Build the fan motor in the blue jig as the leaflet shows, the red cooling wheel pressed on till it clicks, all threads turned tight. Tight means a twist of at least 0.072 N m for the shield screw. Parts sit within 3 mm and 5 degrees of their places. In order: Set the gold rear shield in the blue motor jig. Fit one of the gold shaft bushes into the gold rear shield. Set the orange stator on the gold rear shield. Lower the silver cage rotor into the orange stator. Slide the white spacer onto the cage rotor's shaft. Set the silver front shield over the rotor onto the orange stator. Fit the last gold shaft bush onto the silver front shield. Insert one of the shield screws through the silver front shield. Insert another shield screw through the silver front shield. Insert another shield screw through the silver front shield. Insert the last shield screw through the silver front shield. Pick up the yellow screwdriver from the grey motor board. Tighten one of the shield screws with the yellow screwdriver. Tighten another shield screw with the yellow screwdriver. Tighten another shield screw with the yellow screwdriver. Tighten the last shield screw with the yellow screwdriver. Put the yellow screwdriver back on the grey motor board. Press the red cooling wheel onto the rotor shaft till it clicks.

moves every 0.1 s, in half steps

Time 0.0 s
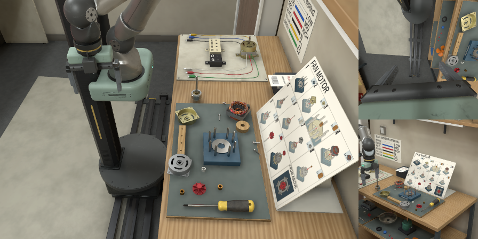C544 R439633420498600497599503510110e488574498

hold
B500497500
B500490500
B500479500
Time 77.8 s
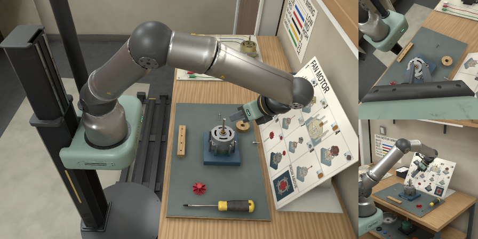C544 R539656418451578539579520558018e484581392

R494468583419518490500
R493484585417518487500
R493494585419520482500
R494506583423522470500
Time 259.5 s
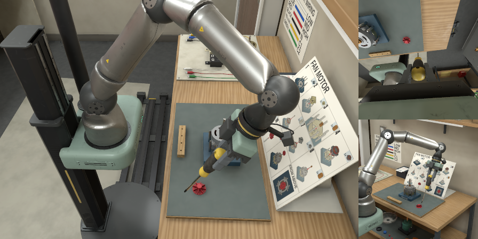C544 R519647362455589503492499400031e489573429

R499590496502494501500
R505570498499498497500
R515556499499498496500
R539552499500500489500
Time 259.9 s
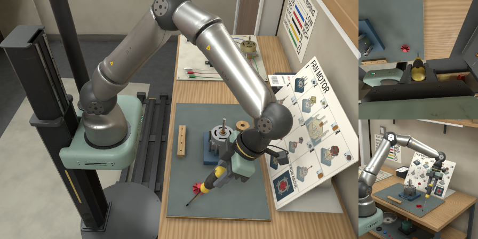C544 R522662362457590503494500400032e494577428

R560554498498500482500
R561566494497500480506e528528493
R557572495497500478500e528528493
R553574495498500476500e520522490
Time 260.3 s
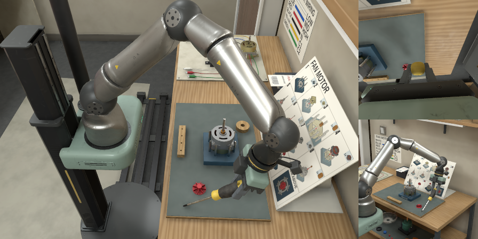C544 R535676361470596501494499400032e501583426

R544574497500500477500e517518489
R530564498500500481500
R522548499499500485500
R515542499498502487500
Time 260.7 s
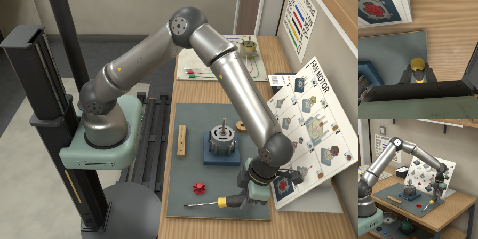C544 R541688360481598501494500400032e504587423

R511540500500502489500
R508536501499500491500
R504528499499500491500
R503516499
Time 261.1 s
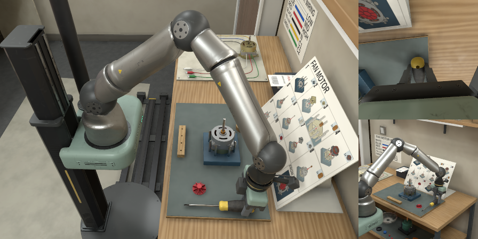C544 R543695360489599501494500400032e505589422

R500506500
hold
hold
R500506500500500500516
hold
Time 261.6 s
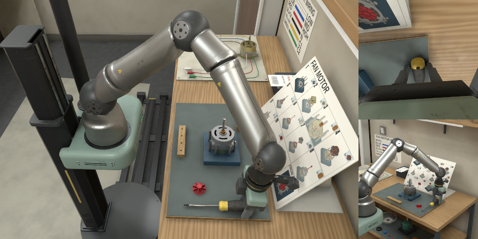C544 R543696360488599500494500400048e505589421

hold
hold
R503490499
R503472499
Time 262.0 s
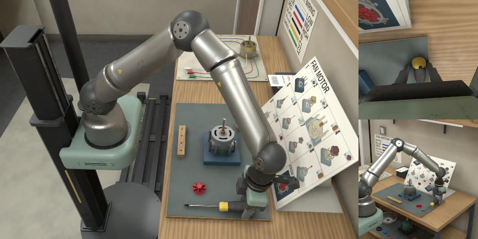C544 R543695360489599501494500400048e505588421

R486458510499504497500
R457452525499510496500
R426456541498516493500
R403470550497520490500e417428542
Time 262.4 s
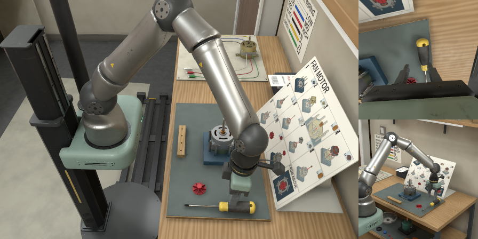C544 R531685367493600500484499401048e494578426

R392482557499522491484
R394490558499522491500
R419504543500518494500
R456522522
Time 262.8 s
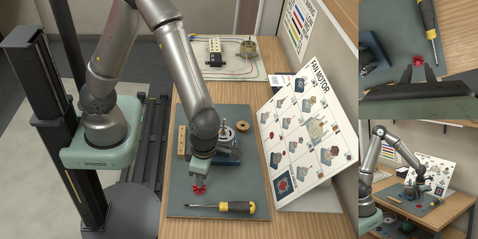C544 R512685377500600500470500404032e475565432

R487526506500504500500
R497514501
hold
hold
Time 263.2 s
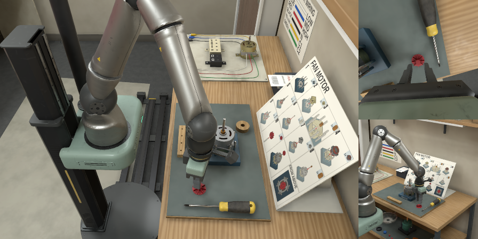C544 R511687378500600500469500405032e476565432

hold
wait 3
R503514499499498502500
R504530499
R503532499502498501500
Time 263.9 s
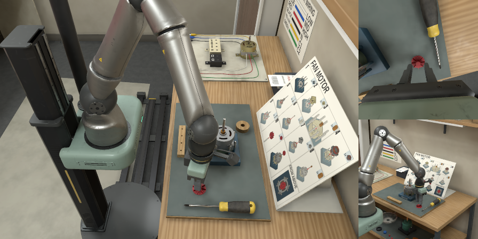C544 R511690377499600499470499404032e479567431

R498526499
R500516500
R500506500500500500468
R500500500
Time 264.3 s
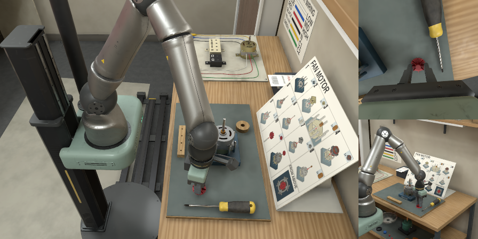C544 R511694377499600500471500404018e482568429

hold
hold
R500498500
R500486500
R502470501
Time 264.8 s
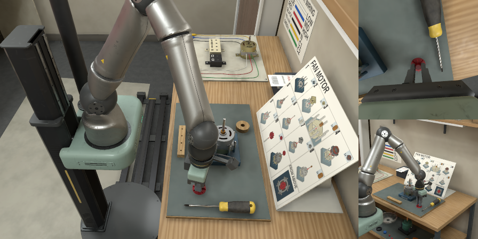C544 R511693377499600500471500404015e480568430

R506446508500498500500e464480523
R512424521500496500500e445472529
R521416542500492500500
R532416558500490500500
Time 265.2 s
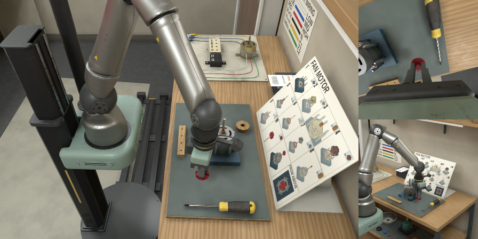C544 R513680381499600500473500404015e469562435

R540422572500488500500
R544430579500484500500
R544436584501484503500
R545440586502484501500
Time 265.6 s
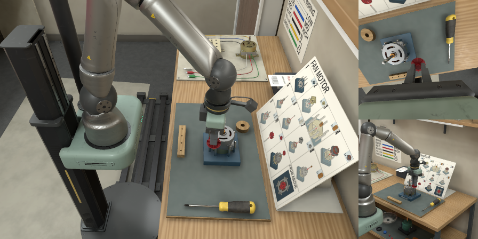C544 R523662399499600500485500401015e455558437

R544446584500484500500
R539458574500486500500
R525486547502492501500
R512510521502496501500
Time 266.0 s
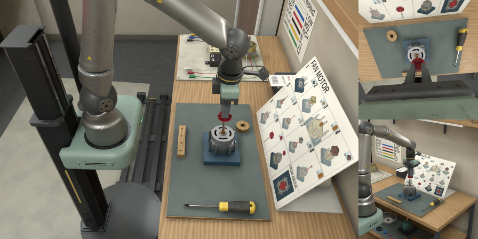C544 R531653415499600500495500400015e453557439

R504512506
hold
hold
R500500500
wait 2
R497504501
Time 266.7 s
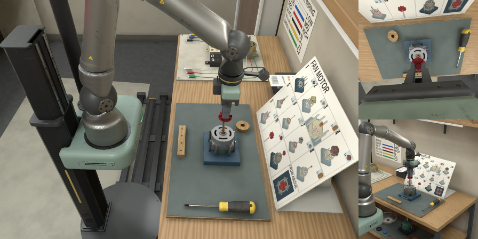C544 R532655415499600500495500400015e455557440

R497510501
R497512501
R499512502
R500512500
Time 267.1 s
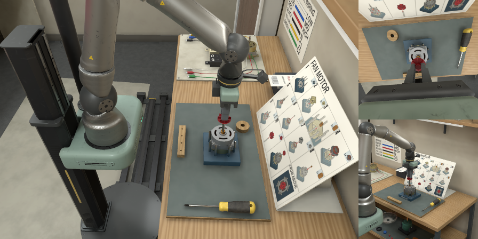C544 R532657416499600500495500400015e455558440

R500512500
R500516500
R500518500
R500520500e512504513
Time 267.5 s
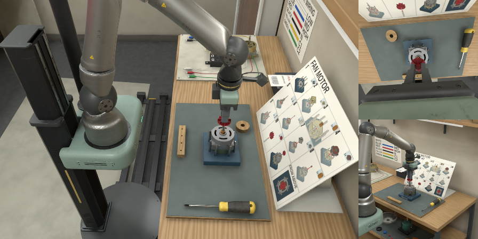C544 R532659416499600500495500400015e457558441

R500524500
hold
R497524501
hold
hold
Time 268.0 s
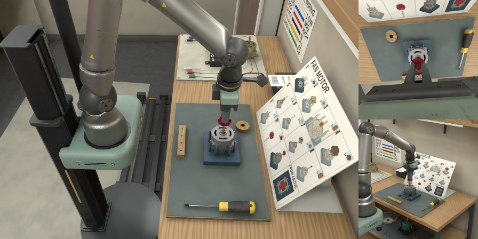C544 R532659415500600500495500400015e457558442

R497516501
R497508501
R497498501
R497492501
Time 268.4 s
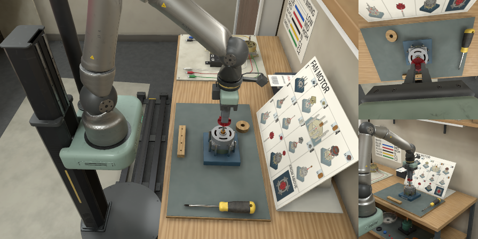C544 R532659416499600500495500400015e456558441

hold
R500494500
hold
hold
hold
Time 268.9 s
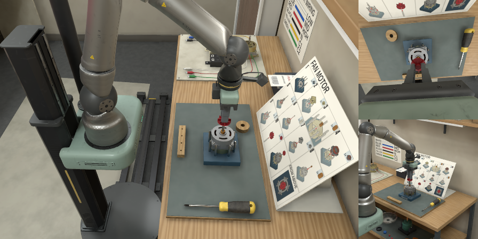C544 R532659416499600500495500400015e456558441

R500498500
R500502500
R500502500
R499502502500500500510
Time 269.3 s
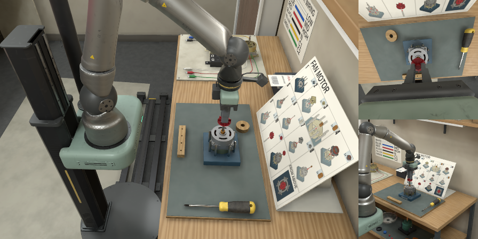C544 R532659416499600500495500400015e457558442

R499500502500500500508
hold
hold
hold
Re503502510
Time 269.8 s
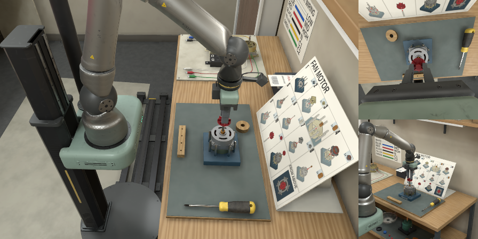C544 R532659416499600500495500400023e457558441

hold
R500502500e505504517
R499494497
R500478500
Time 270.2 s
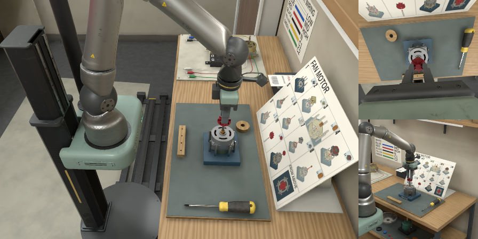C544 R532659416499600500495500400023e457559444

R489462500499500496500
R473452505497500486500
R457448508496500482500
R450452508497500480500
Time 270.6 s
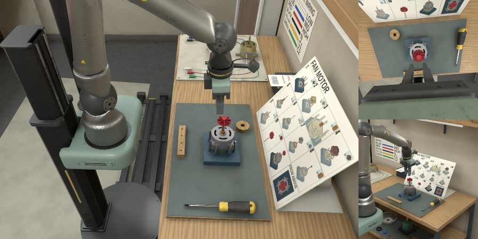C544 R526649417508600498495499400023e439555428

R452458508497500478500
R450460508496500475500
R443456509495500473500
R429450513494500468500e368556425
